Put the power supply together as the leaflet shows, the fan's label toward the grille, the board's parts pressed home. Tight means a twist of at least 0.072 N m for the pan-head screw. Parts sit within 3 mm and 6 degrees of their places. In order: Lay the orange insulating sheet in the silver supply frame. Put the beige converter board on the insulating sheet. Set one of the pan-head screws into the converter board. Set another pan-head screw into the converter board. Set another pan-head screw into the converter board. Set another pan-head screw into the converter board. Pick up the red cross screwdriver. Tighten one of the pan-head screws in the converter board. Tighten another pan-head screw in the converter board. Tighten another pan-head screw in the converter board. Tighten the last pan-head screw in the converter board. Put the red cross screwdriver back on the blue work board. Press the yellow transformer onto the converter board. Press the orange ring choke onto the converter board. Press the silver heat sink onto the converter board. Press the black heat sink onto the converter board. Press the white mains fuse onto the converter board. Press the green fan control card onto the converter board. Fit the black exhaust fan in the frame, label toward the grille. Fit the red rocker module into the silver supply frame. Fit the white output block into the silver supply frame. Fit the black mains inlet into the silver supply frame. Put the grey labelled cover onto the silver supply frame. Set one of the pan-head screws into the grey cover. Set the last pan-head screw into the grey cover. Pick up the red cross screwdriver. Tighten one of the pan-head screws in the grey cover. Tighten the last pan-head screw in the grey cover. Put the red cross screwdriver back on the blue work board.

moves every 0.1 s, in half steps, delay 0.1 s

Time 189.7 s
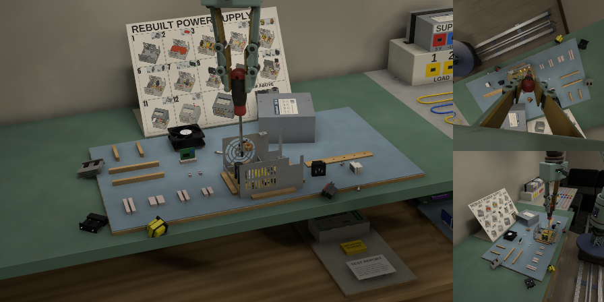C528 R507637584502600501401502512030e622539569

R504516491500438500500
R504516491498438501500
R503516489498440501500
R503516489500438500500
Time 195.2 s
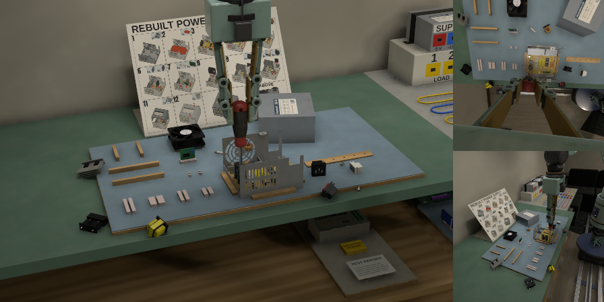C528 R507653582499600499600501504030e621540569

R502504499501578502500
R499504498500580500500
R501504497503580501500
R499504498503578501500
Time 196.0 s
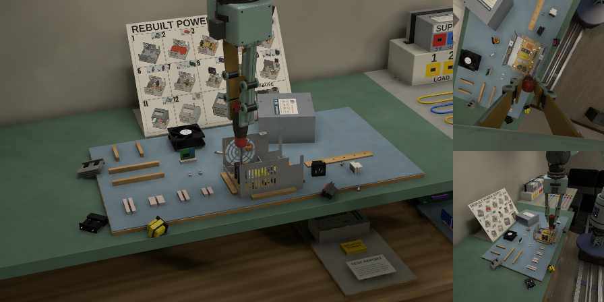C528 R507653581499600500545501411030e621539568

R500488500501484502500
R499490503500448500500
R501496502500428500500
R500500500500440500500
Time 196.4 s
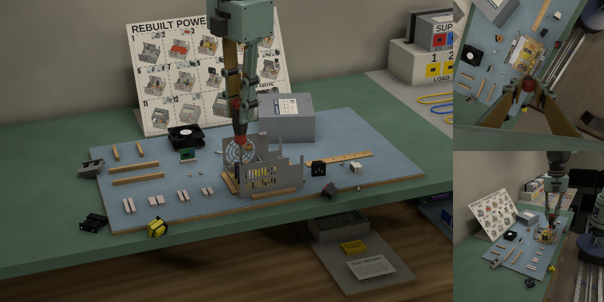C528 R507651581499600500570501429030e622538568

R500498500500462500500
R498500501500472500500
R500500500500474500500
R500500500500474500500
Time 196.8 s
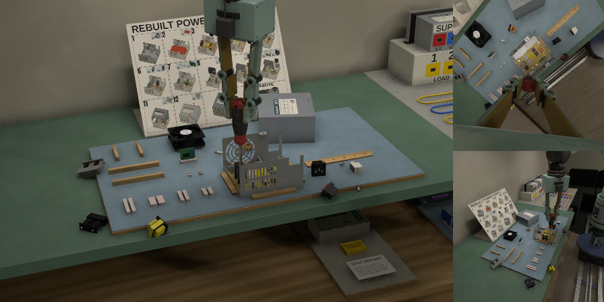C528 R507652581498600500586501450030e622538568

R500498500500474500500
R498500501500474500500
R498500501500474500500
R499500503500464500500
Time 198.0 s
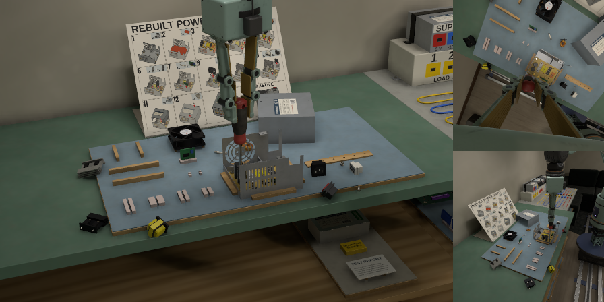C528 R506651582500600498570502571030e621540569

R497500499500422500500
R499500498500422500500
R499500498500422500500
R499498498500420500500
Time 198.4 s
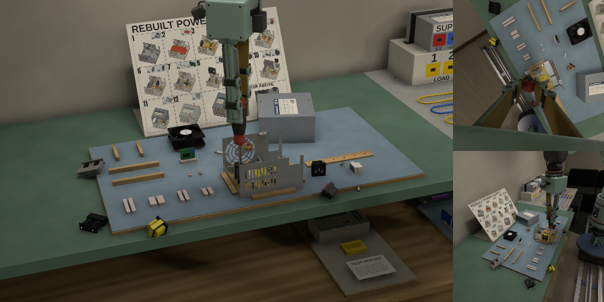C528 R506651581501600498518502598030e620541569

R499500498500418500500
R499500498500418500500
R499498498501418502500
R501498497501420502500
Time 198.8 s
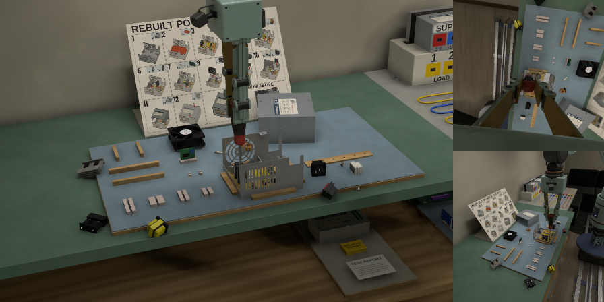C528 R505651581501600499456502590030e619542569

R501498497500418500500
R501500497500418500500
R501500497500418500500
R501498497500420500500
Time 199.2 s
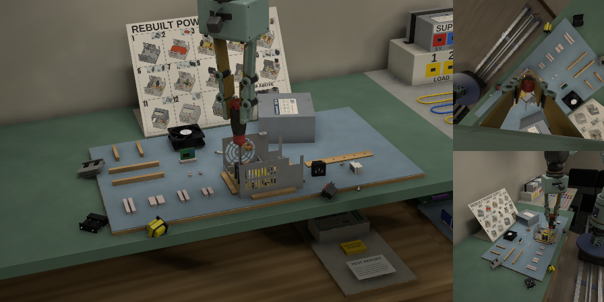C528 R506651581501600500412501547030e619542568

R502500499500420500500
R502502499500418500500
R502498499500418500500
R502498499500420500500
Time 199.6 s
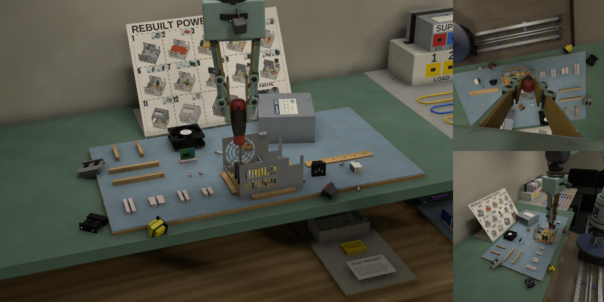C528 R506651580501600501401501486030e620541568

R503506501500444500500
R503516501500478500500
R500514500500496500500
hold
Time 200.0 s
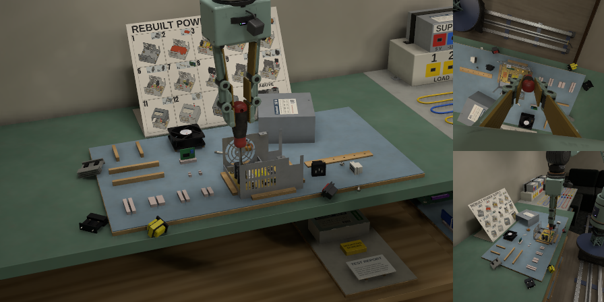C528 R506653580501600501408501461030e620541567

hold
R498504501500534500500
R497504502500568500500
R497504502500580500500
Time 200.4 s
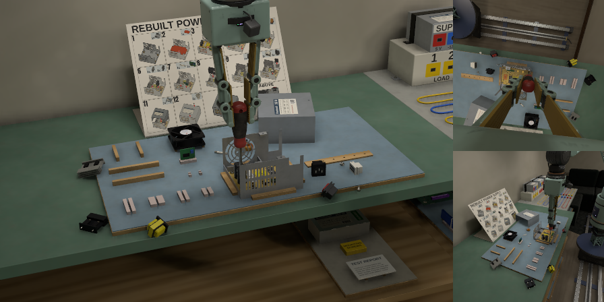C528 R506653580502600501401502485030e619542568

R499504503500580500500
R499504503500582500500
R498504501500582500500
R498504501500582500500
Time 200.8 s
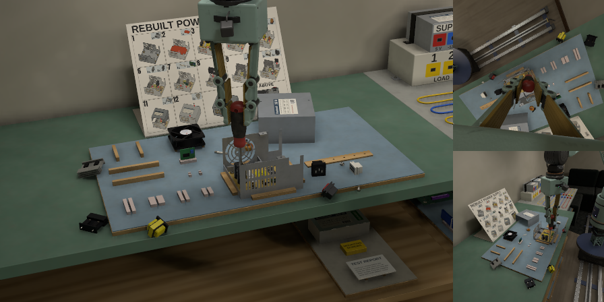C528 R506653581502600499411502545030e619543569

R498504501501580502500
R498504501501580502500
R498504501500582500500
R499504503500580500500
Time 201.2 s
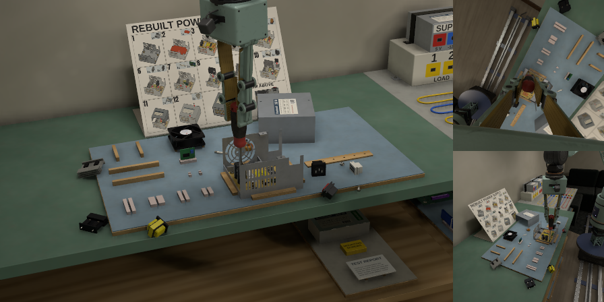C528 R506653581502600499453502588030e619543569

R499504503501562502500
R500504500501542502500
R498504501501532502500
R498504501501528502500
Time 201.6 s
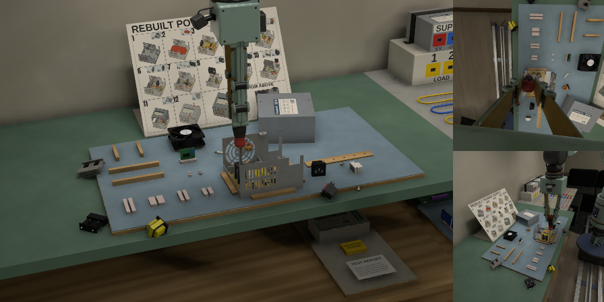C528 R506653581501600498487502599030e619542569

R498504501501528502500
R498504501501528502500
R498504501501528502500
R498504501501528502500
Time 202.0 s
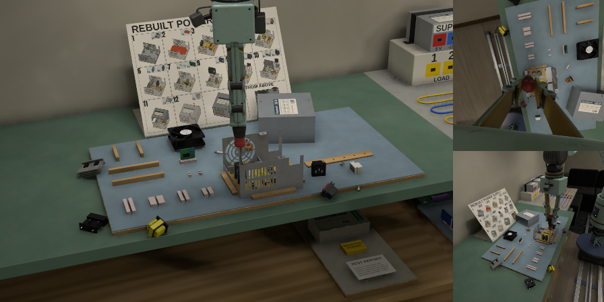C528 R506653581501600498508502600030e619542569

R501504502501540502500
R501504502501562502500
R501504502501576502500
R501504502501580502500
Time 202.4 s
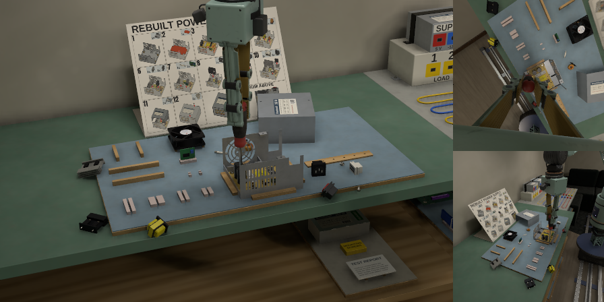C528 R506653582500600498548502588030e620541569

R501504502501580502500
R501504502501582502500
R498504501500582500500
R500504500501580502500
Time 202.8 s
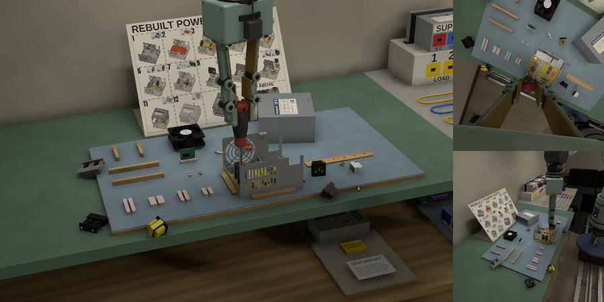C528 R506653582499600498590501544030e621540569

R500504500503580501500
R502504499501582502500
R500504500501582502500
R500504500501580502500
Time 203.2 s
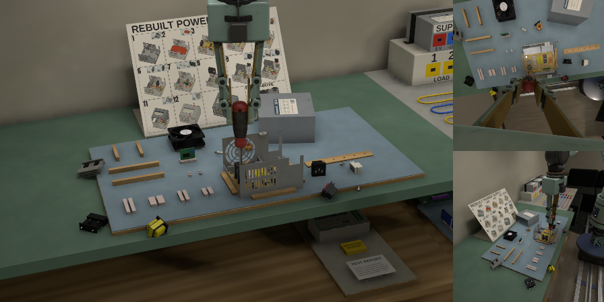C528 R507653582499600499599501484030e621539569

R500504500503580501500
R500504500503580501500
R502504499501580502500
R499504498503580501500
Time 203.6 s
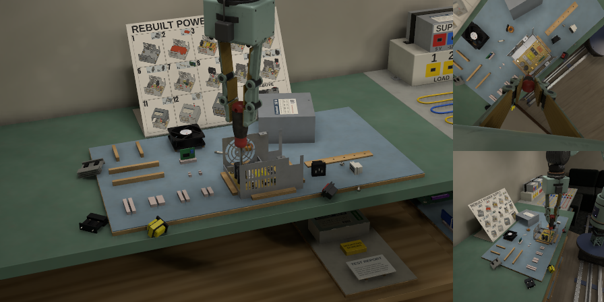C528 R507653581499600500572501431030e622539568

R499504498502580499500
R499498498502556499500
R500490500501522502500
R501488502501482502500
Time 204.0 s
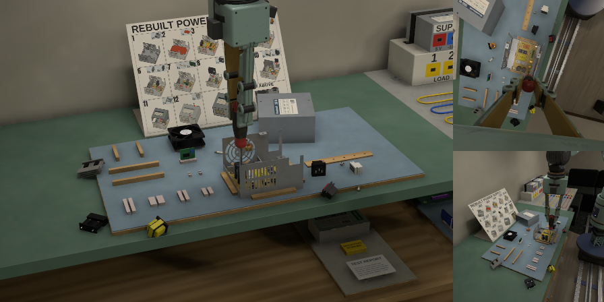C528 R507653581499600501539501408030e622539568

R501492502503444501500
R499498503500424500500
R498498501500422500500
R499498503500422500500
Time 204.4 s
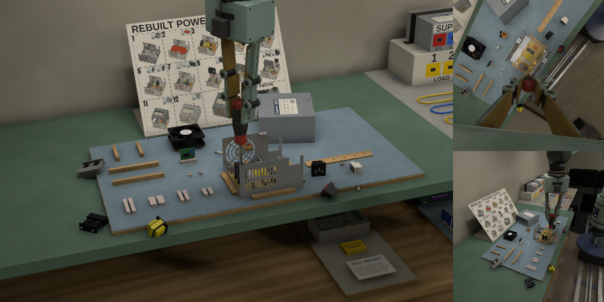C528 R507652581498600501579502439030e622538568

R500498500500422500500
R498500501500422500500
R498500501500422500500
R498500501500422500500
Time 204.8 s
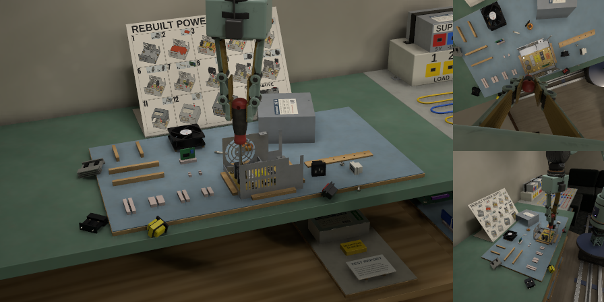C528 R507652582498600500600502495030e622538569

R498498501500422500500
R497500502500422500500
R498500501500422500500
R498500501500422500500
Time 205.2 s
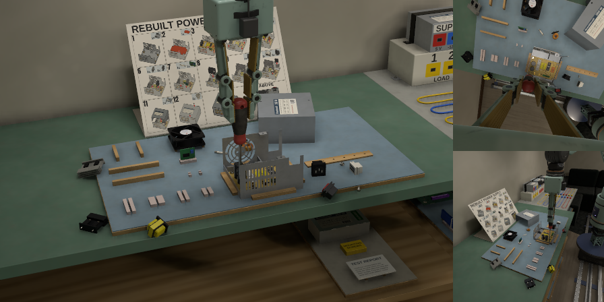C528 R506651582499600499585502552030e621539569

R498500501500422500500
R497500499500422500500
R499500498500422500500
R499500498500422500500
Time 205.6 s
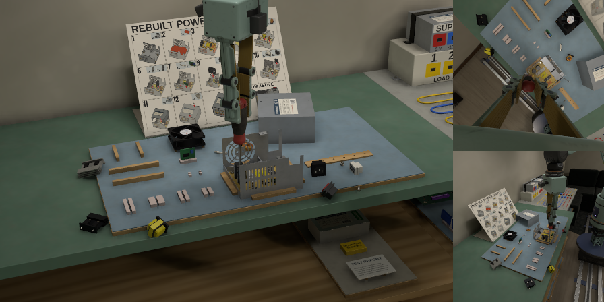C528 R506651582500600498541502591030e621540569

R499500498500420500500
R499500498500420500500
R499500498500422500500
R499500498500422500500
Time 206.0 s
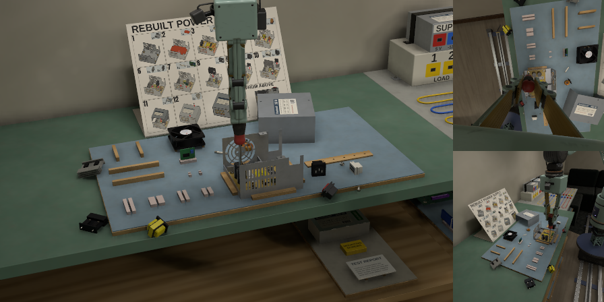C528 R506651581501600498481502598030e620542569

R499500498500420500500
R499498498501418502500
R501498497501418502500
R501498497500418500500
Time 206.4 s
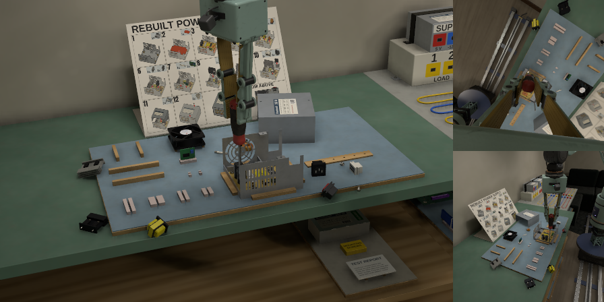C528 R506651581501600499427501568030e619542569

R501500497500420500500
R501500497500420500500
R501498497500418500500
R502500499500418500500
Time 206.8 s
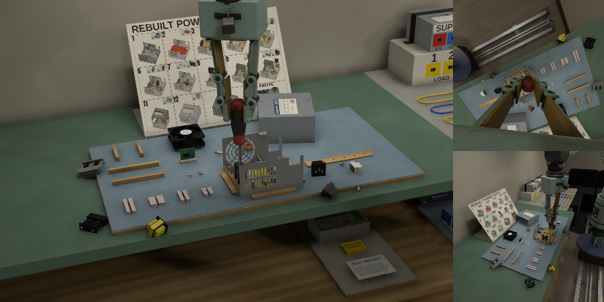C528 R506651580502600500401502512030e619542568

R502500499500420500500
R502502499500432500500
R502510499500464500500
R501516502500490500500
